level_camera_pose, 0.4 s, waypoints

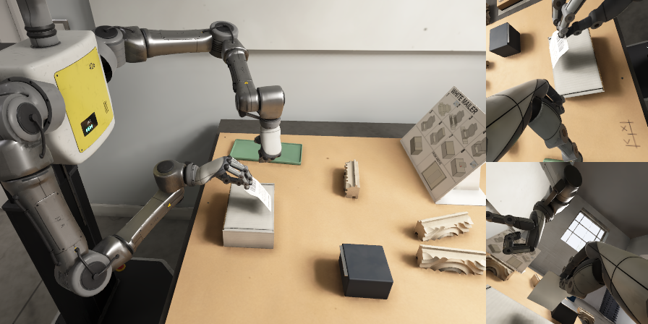R -1 625 814, 83 56 -7, 55 -83 -4, 0, tips 18 45 133, 24 57 135, 6 58 135, -11 51 131. L 46 656 989, -21 79 58, -28 -61 74, 39, tips 9 10 133, 22 -46 69, 5 -44 69, -11 -41 63. Base. Camera 805, -1 56 83, 100 2 0
R500656453583556493555417496000t500500500i500500500m500500500r500500500 L511664497479579558472439574039t500500500i500500500m500500500r500500500 B500500500

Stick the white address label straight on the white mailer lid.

R500656453583556493556417496000t495508497i499494497m500496498 Lt500499500r500500501
